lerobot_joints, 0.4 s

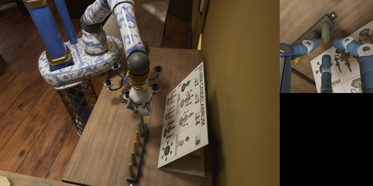R joints 69 48 -28 75 23 63 -85, 109 -560 927, 0 1 -100, 97 -24 0, 28, tips 0 -22 146, 19 11 146, -19 11 146. Torso joints 538. Base. Camera -67 -1019 1551, 24 64 -72, 91 -40 -5
{"j1.pos": 68.7, "j2.pos": 48.4, "j3.pos": -27.9, "j4.pos": 74.5, "j5.pos": 23.2, "j6.pos": 62.9, "j7.pos": -85.1, "grip.pos": 20, "thumb_x.pos": 0.0, "thumb_y.pos": -22.5, "thumb_z.pos": 146.2, "index_x.pos": 18.8, "index_y.pos": 10.8, "index_z.pos": 145.9, "middle_x.pos": -19.0, "middle_y.pos": 11.1, "middle_z.pos": 145.8, "t1.pos": 537.5, "forward.pos": 0.0, "left.pos": 0.0, "turn_left.pos": 0.0}

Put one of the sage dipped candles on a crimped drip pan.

{"j1.pos": 68.2, "j2.pos": 50.4, "j3.pos": -28.6, "j4.pos": 76.7, "j5.pos": 25.5, "j6.pos": 59.5, "j7.pos": -86.8, "grip.pos": 22, "thumb_x.pos": 0.0, "thumb_y.pos": -24.0, "thumb_z.pos": 146.6, "index_x.pos": 20.6, "index_y.pos": 12.1, "index_z.pos": 146.7, "middle_x.pos": -20.6, "middle_y.pos": 11.9, "middle_z.pos": 146.3, "t1.pos": 536.9, "forward.pos": 0.2, "left.pos": 0.0, "turn_left.pos": 0.0}
